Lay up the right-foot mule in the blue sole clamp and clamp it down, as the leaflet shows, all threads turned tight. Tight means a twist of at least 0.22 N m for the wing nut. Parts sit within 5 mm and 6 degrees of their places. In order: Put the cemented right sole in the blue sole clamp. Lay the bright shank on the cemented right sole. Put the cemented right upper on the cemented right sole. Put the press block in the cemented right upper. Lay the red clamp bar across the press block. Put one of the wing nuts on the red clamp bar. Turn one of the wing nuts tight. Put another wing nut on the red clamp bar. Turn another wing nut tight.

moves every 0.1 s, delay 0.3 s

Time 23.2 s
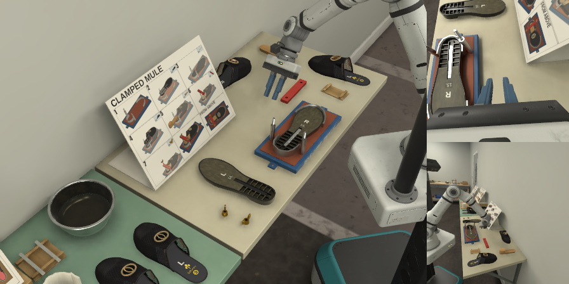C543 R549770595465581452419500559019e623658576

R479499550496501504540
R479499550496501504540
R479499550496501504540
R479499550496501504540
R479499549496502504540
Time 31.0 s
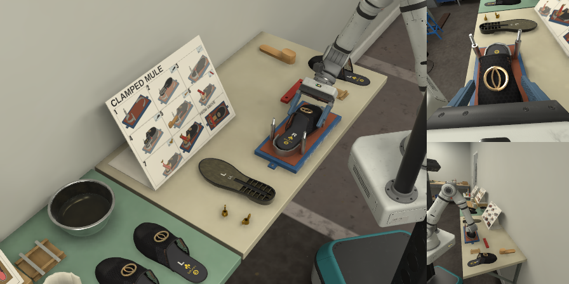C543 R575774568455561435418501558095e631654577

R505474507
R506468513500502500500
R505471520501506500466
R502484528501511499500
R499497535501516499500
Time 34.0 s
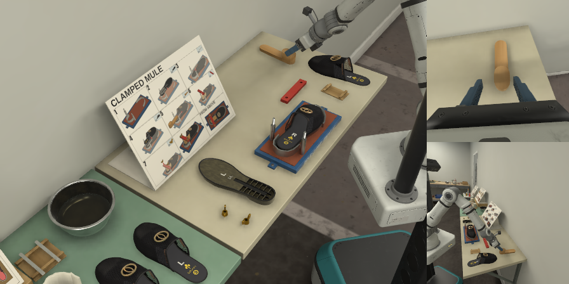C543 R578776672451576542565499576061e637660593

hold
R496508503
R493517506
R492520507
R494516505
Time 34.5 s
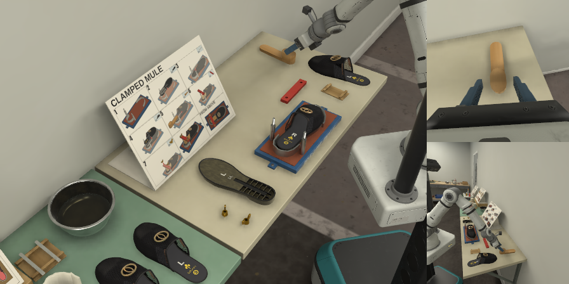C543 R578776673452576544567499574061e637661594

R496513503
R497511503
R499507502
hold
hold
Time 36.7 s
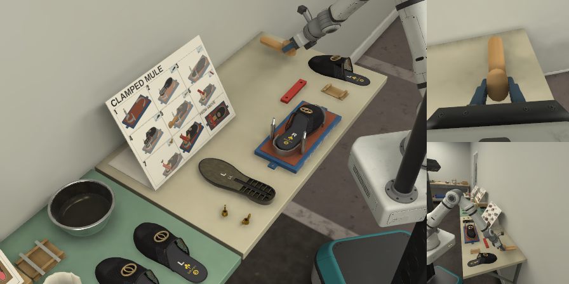C543 R574775676452576544567499574037e635662595

R491482452499516502500
R491485451499516502500
R491486450499515502500
R491487450499514502500
R491488449499514502500
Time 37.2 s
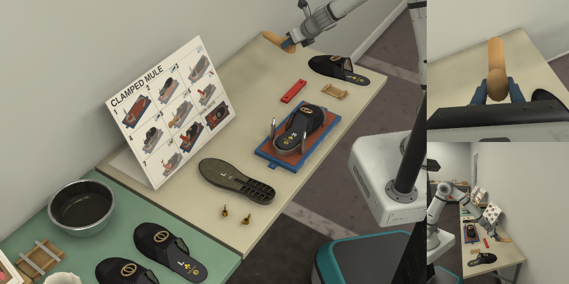C543 R570761656462576552583502556037e637651575

R490488449499513502500
R490489449499513502500
R490490449498513502500
R489491448498513502500
R489492448498513502500
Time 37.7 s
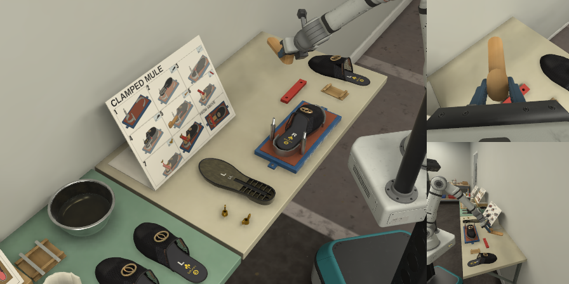C543 R565753629475575561595506531037e639645557

R490494448498513501500
R490495448498513501500
R490496448498514500500
R490497447498514499500
R489499447497515499500
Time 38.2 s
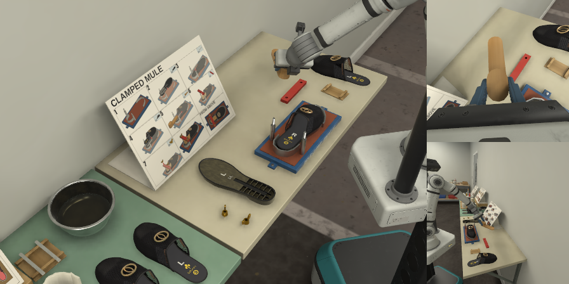C543 R560748601488576564599510507037e638644547

R490500447497515499500
R490500446498516498500
R490501446498516497500
R490502446497516496500
R491502446497517496500
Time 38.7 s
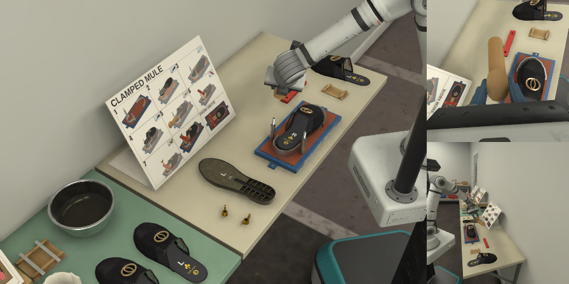C543 R555746569508577563597509476037e627648536

R491508447498516495500
R491517452498515495500
R493532468498510497500
R496542484499505498500
R499540494499502499500
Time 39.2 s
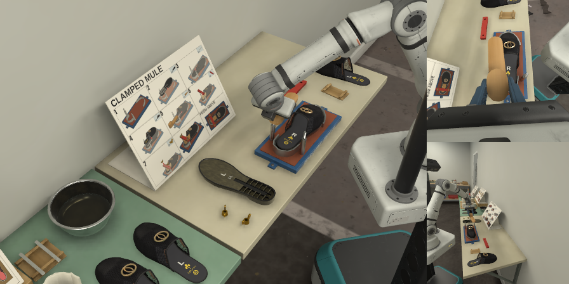C543 R551747543529578556587503451037e614656528

R499530498
R500515500
hold
hold
hold
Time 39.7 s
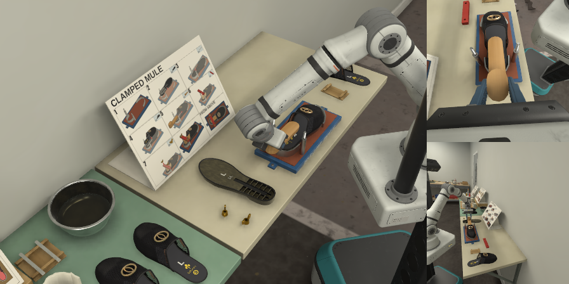C543 R550766533537577551581499442037e602666523

R505503508
R512506516
R517508523
R518509525
R516508524
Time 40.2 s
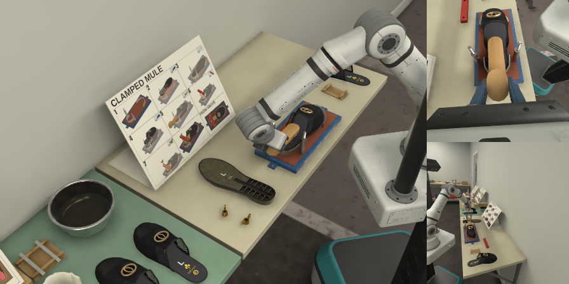C543 R551767535537577551581499442037e602666523

R514507520501500499500
R513505518
R511505515
R508506511
R504506505
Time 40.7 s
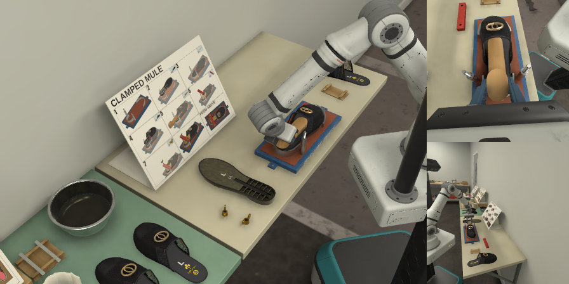C543 R561772549538577552581499442037e605662530

R501504501
R500501500500500500511
hold
hold
hold
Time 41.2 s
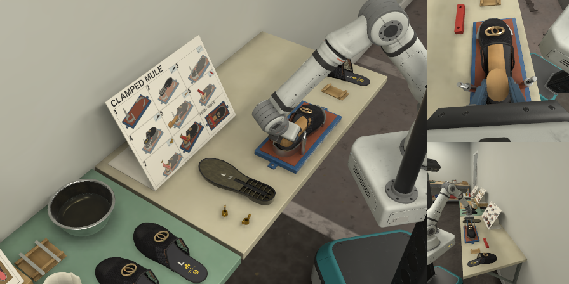C543 R563774552538577552581499442037e605662531

hold
hold
R498488498
R497475496
R498467500
R500467508
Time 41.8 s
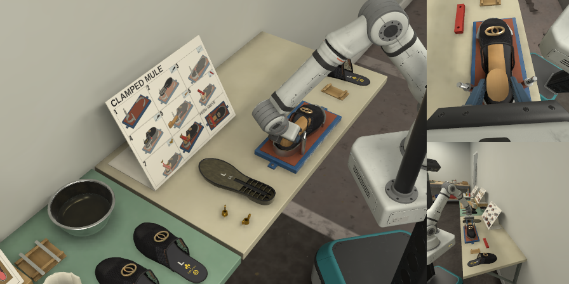C543 R563774552538577552581499442048e605662531

R504477526
R507489543499500501500
R509496551
R509498552499499501500
R510499551
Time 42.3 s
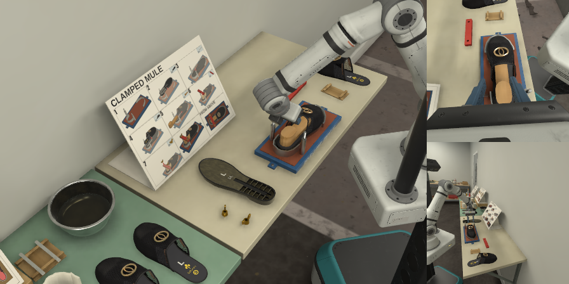C543 R563759558538577551581499442048e613656534

R509499551499500501500
R509500551
R509501551500499501500
R509502551500499501500
R509504551499500501500
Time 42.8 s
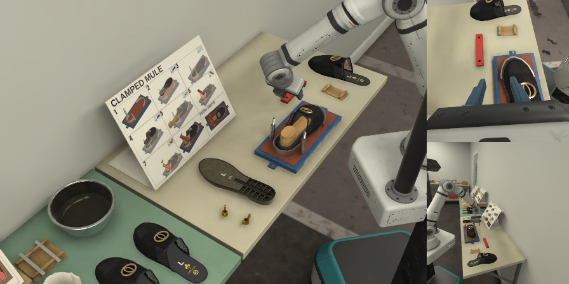C543 R568759589536580548581498442048e619653548

R508511549499500501500
R508519546
R507528537500499501500
R505535527
R502534514
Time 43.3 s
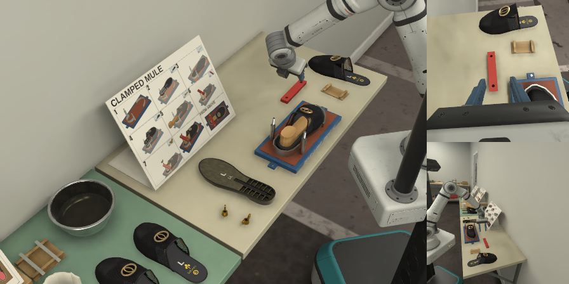C543 R573764616535581547582498442048e618655561

R500526505
R500514500
hold
hold
hold
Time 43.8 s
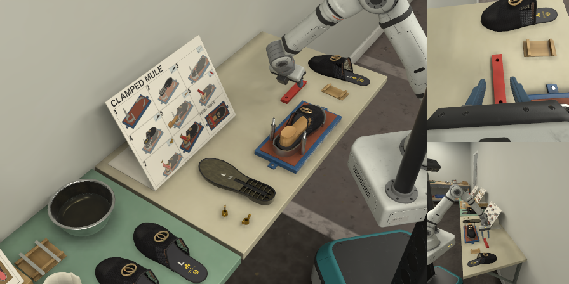C543 R575778623534581547582499443048e612661567

R502508503
R504515507
R505517507
R504514505
R503512503
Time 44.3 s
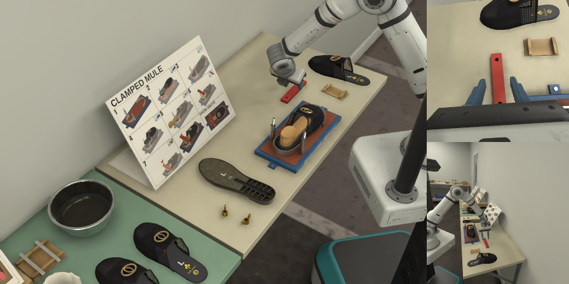C543 R575781624534581547582499443048e611662568

R502510503
R501506501
hold
hold
R500499500500500500460
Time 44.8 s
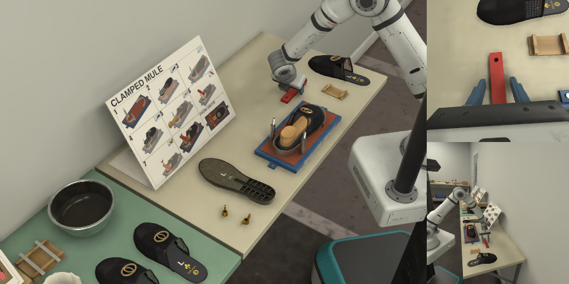C543 R577788627534581547582499443048e608665572

R500500500500500500460
R500500500500500500460
R500500500500500500462
hold
hold
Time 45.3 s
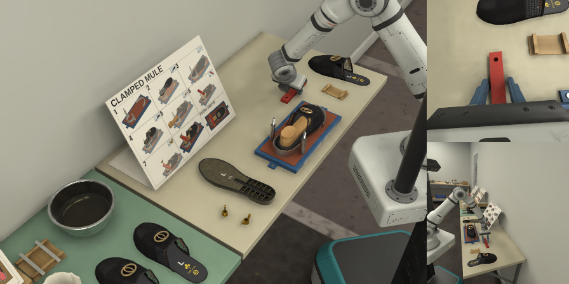C543 R577788626534581547582499443033e608666572

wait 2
R500486500
R500472499500499500500
R499460494500496500500
R497455487500492500500
R495461478500488500500
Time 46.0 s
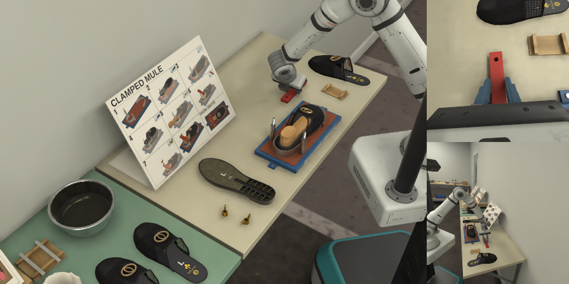C543 R577786627534581547582499443027e609665571

R494471471500484500500
R493478469500481500500
R493481469500481500500
R493483469500481500500
R493485468500481500500
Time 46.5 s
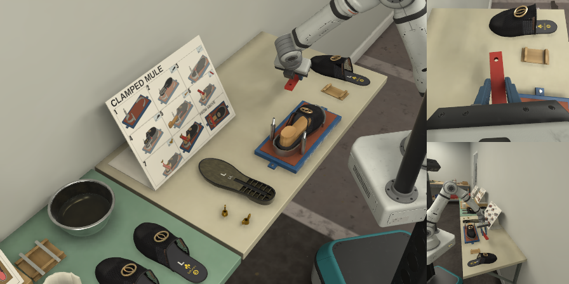C543 R575766618524582552591499459027e622653560

R493486468500481499500
R493487468500482500500
R493488469500482500500
R493490468500481500500
R493492468500481500500
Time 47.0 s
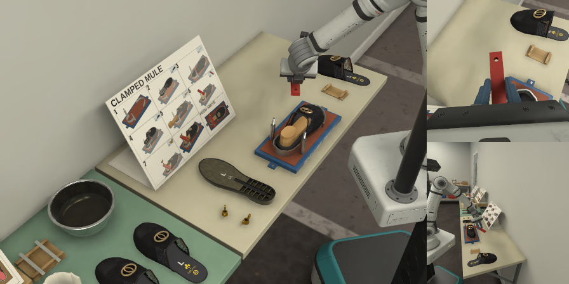C543 R570757599502582558600498498027e637645547

R493493468500481500500
R493494467500481500500
R493496467500481500500
R493497467500481500500
R493498467499481500500
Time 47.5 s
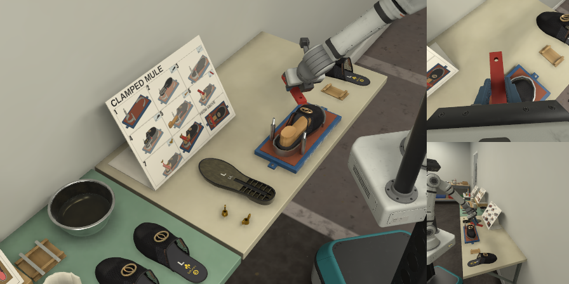C543 R567753583484582555595498530027e645642543

R493499466499481500500
R493500466500481500500
R493503467500482500500
R495507470500483500500
R496512478500487500500
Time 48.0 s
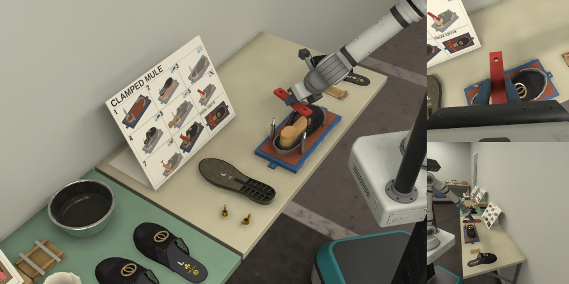C543 R563752565466582545578498562027e653641540

R498516486500492500500
R499511494
hold
R501499500
hold
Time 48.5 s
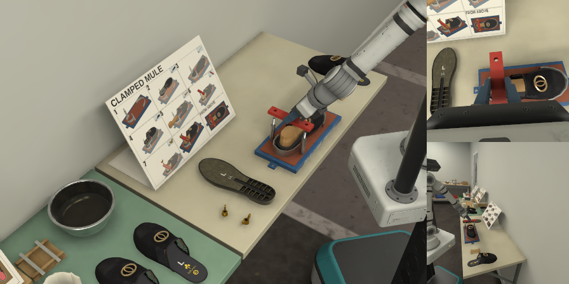C543 R560757551455582535559498581027e651641538

hold
R500502500
R500505500
R500506500
R500505500
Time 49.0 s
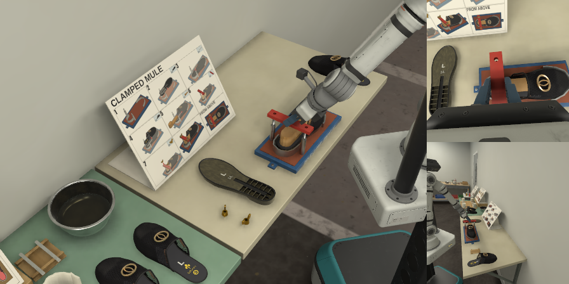C543 R560758551455582535559498581027e650641538

R500503500
hold
hold
hold
R501505500
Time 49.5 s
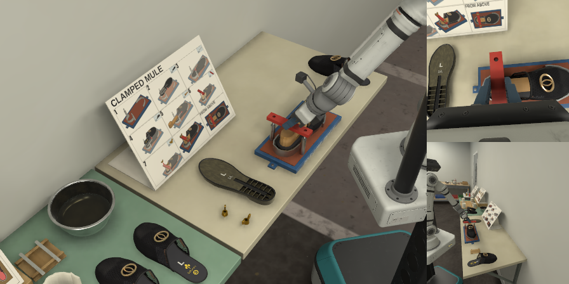C543 R560762551455582535559498581027e647642538

R501512500
R500513500
R500509500
R501504500
R500501500500500501513
hold
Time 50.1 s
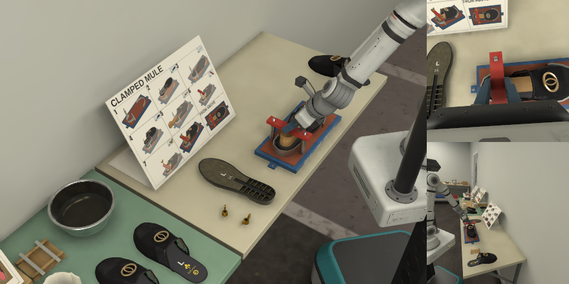C543 R560766551455582535559498581027e643643537

R501500500500500500500
hold
hold
hold
R500490497
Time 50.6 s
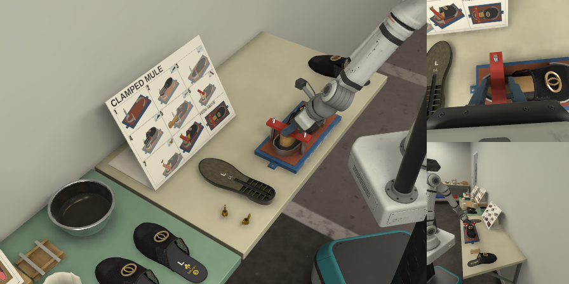C543 R560767551454582535558499581040e642643537

R498481493500498500517
R484484482500494501500
R467492471500491501500
R459497464501489501500
R461497462501488502500
R463497460500488502500
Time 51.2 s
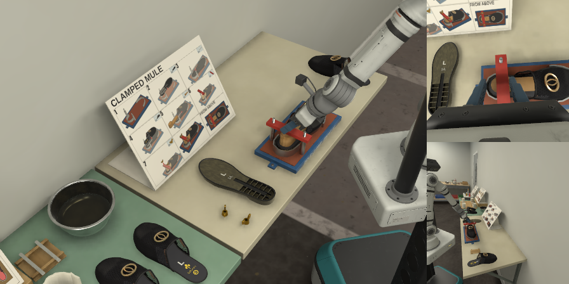C543 R556761545451581532554499584054e643643536

R463499458500488502500
R466500456500489502500
R468499455501489503500
R470500454501488503500
R472504453500488502500
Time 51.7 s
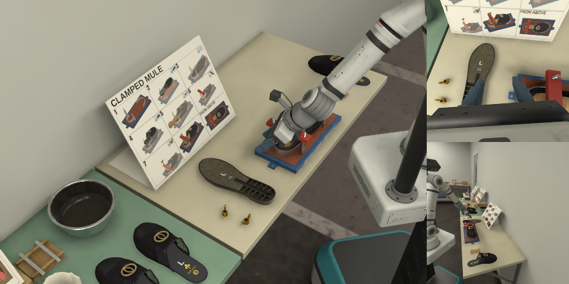C543 R536761526444580523536499593057e632646530

R474509453500489502500
R477515455501490503500
R482525462501491503500
R487533470500493502500
R494532482499496501500
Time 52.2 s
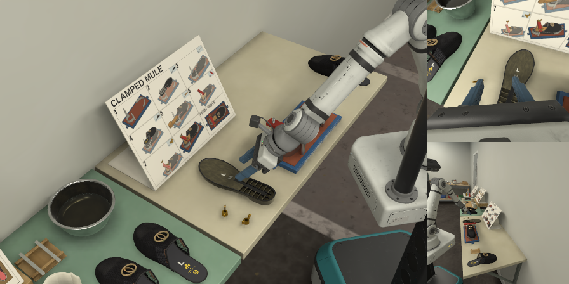C543 R520763501438578511516498599057e620653521

R499526493499498500500
R501514499
hold
hold
hold
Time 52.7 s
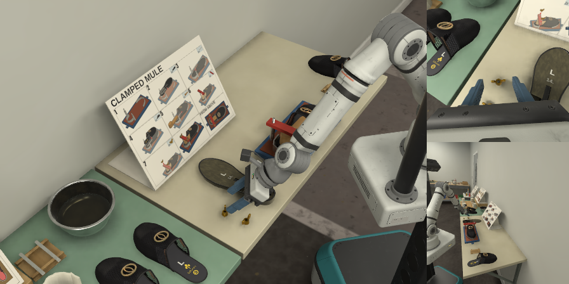C543 R515778487435576505506498600057e609663512

hold
R495507501
R491513501
R490515500
R493513500
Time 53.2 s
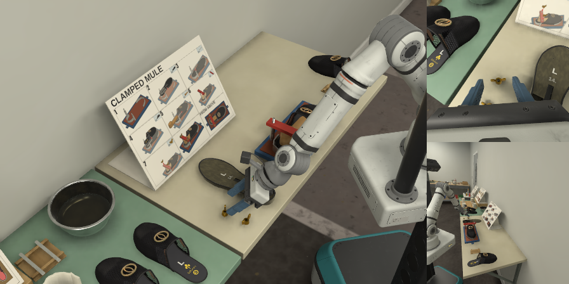C543 R515779487435576505505498600057e609664511

R495511501
R496510501
R498505500
hold
hold
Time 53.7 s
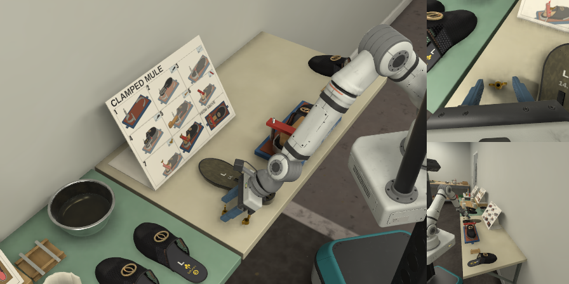C543 R510786487435576505506498600057e603669510

R500500500500500500460
R500500500500500500460
R500500500500500500460
R500500500500500500460
R500500500500500500460
hold
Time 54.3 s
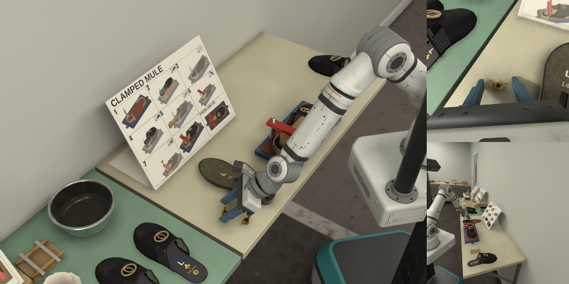C543 R510787487435576505505498600050e602670510

hold
hold
R500488500
R501475501
R504465506500497500500
R507463513501493499500
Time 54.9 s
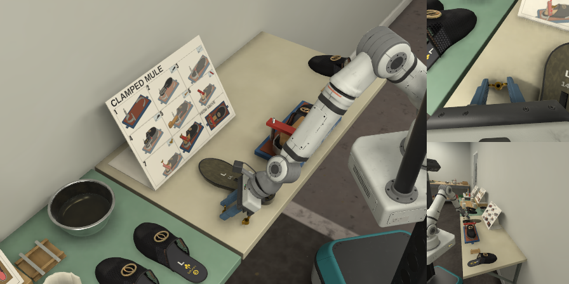C543 R510786487435576505505498600036e603669510

R513468524501488498500
R517475532501485498500
R520481537501483498500
R521484538501482499500
R522486539501482499500
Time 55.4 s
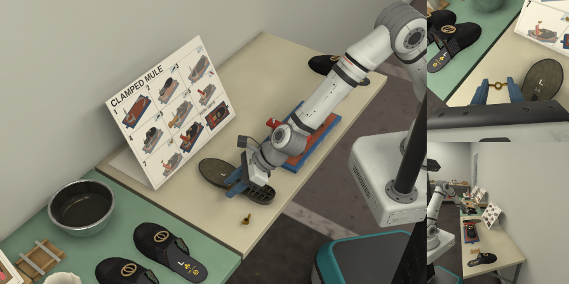C543 R514770495436577497492497600036e612659518

R523488540501483500500
R524490542500483500500
R524492542500483499500
R524494543500484499500
R525496543500484500500
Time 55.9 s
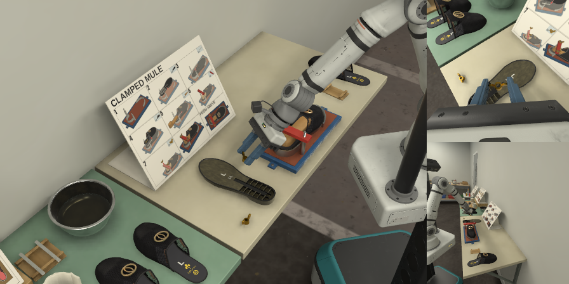C543 R526761516441578477460496592036e625649534

R525496543500484500500
R524497543499484499500
R523499542499484499500
R521500539498486500500
R517500531498489500500
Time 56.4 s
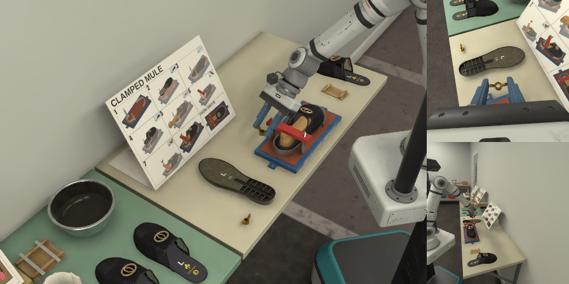C543 R539757539452578460434498575036e632646547

R512500523499492500500
R506501512500495499500
R502501504
R500500500500500500500
hold
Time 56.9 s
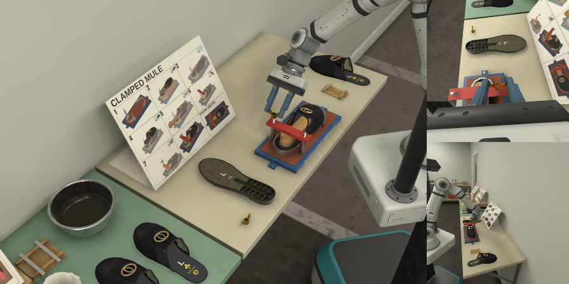C543 R549757556461576447419500559036e632647557

hold
R499502500
R499505500
R500506500
R500505500
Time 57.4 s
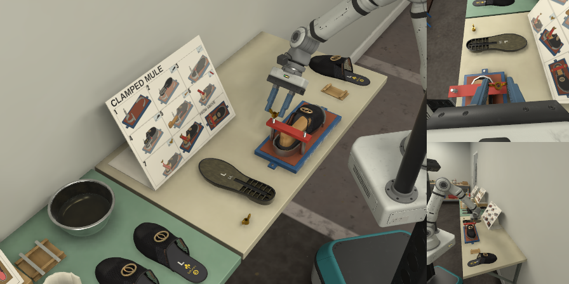C543 R549757556462576447419500558036e632648557

R500505500
R500505500
hold
hold
hold
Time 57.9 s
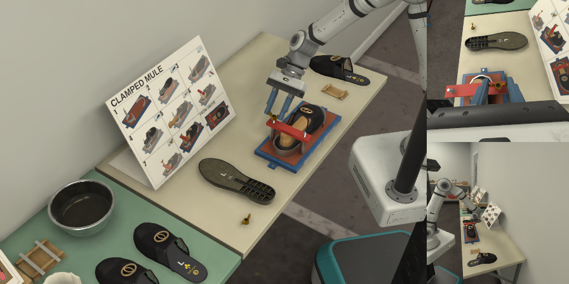C543 R549760556462576447419500558036e630649558

R500503500
R500506500500501501500
R500505500500505501500
R500501500500509500500
R500501500501513499500
R500501500501515499500
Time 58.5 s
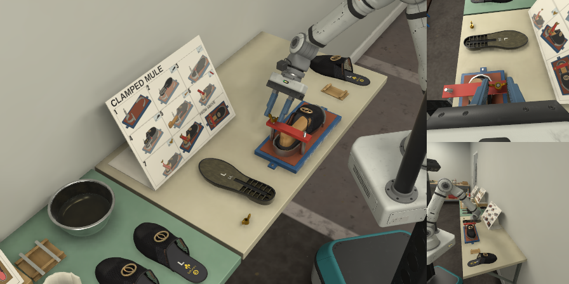C543 R549762556461576448420500560036e629649559

R500500500500514500500
R500500500500510500500
R500500500500505500500
R500500500500502500513
hold
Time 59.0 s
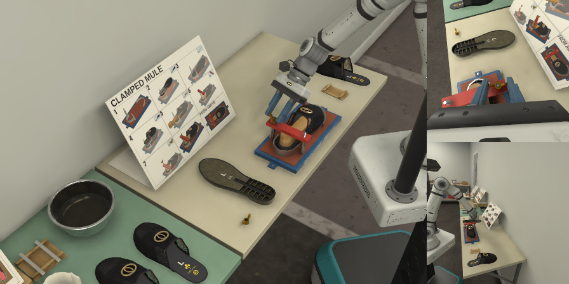C543 R549762557449576459436499577036e634647556

hold
hold
R500499500
R501492500501500499500
R501486501502501497500
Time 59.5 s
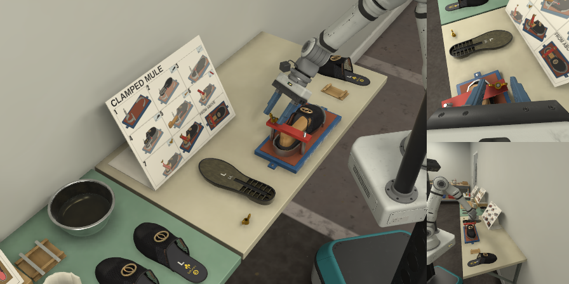C543 R549762557448576461439499579049e635646555

R502488501504503494500
R502495503506505491500
R502499504507505489500
R502499504507505489460
R503500503507506489460
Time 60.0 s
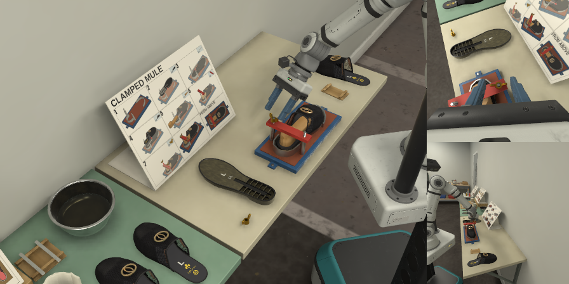C543 R549758557452581466441500581049e638645552

R503500503507506489460
R503500504507506488461
R503501504507507487500
R504501504507507486500
R504500504507507486500
